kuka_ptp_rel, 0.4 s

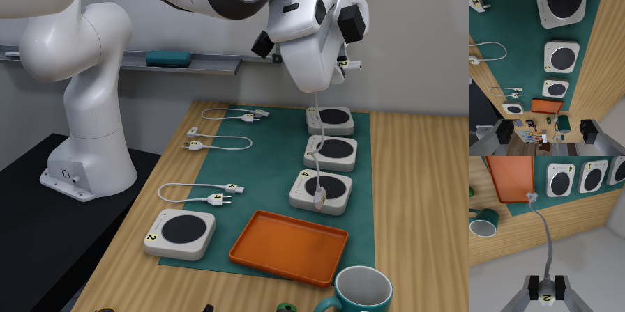R joints 47 37 5 65 -11 52 55, 595 260 344, 35 27 -90, -5 96 27, 18. L joints 7 -7 -38 132 13 60 -118, 487 567 242, 5 -29 -96, 99 16 0, 80. Camera 734 -453 648, -33 78 -53, 93 38 -3

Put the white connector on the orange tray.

R: PTP_REL {A1 -2.28, A2 2.45, A3 -0.30, A4 -3.40, A5 0.79, A6 -0.86, A7 -2.43}
R: GRIP(0.0)
L: PTP_REL {A1 -0.02, A2 -0.11, A3 0.02, A4 0.07, A5 -0.07, A6 0.00, A7 0.06}
